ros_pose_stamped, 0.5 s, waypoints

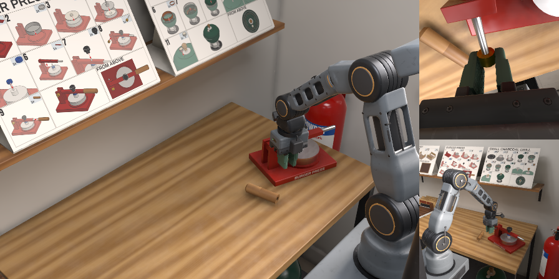R 441 -107 93, -1 1 -100, -37 -93 -1, 19. Base. Camera -263 987 1068, 55 -60 -57, -74 -68 0
pose: {position: {x: 0.4412, y: -0.1070, z: 0.0929}, orientation: {x: -0.982, y: 0.189, z: 0.004, w: 0.003}}
gripper: {position: 0.0185}
base: {forward: 0.0000, left: 0.0000, turn_left: 0.000}

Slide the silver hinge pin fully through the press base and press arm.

pose: {position: {x: 0.4504, y: -0.1110, z: 0.0939}, orientation: {x: -0.982, y: 0.189, z: 0.004, w: 0.003}}
gripper: {position: 0.0006}
